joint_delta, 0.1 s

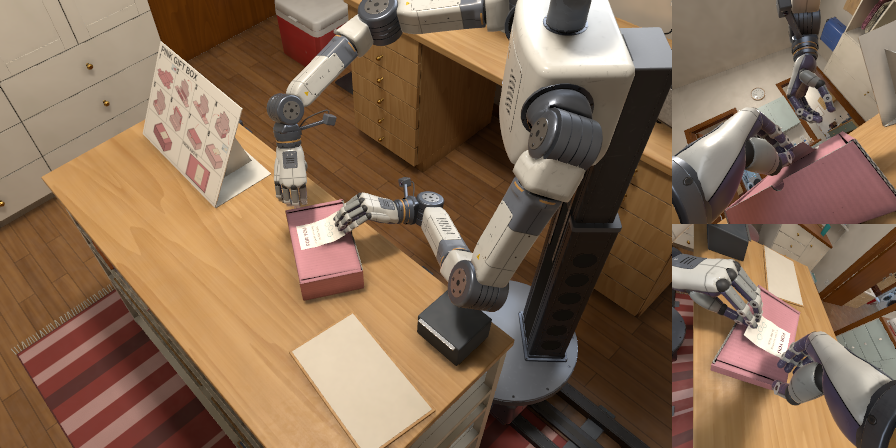R joints 80 12 -102 59 -63 54 119, 596 23 970, 1 -9 -100, -10 99 -9, 20, tips 15 29 124, 21 64 125, 4 64 125, -13 65 122, -28 67 109. L joints 22 21 -82 91 104 94 -76, 499 81 944, 87 25 -42, -41 -12 -91, 0, tips 15 -38 124, 21 -49 125, 4 -50 125, -12 -49 121, -27 -49 109. Torso joints 830. Base. Camera 359 1047 2092, 10 -64 -77, -100 -7 -7

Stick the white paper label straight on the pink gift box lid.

R500500500501500500500499t500500500i500500500m500500500r500500500l500500500 L496501501503505498497500t500492498i499506498m500503497r500500500l500500500
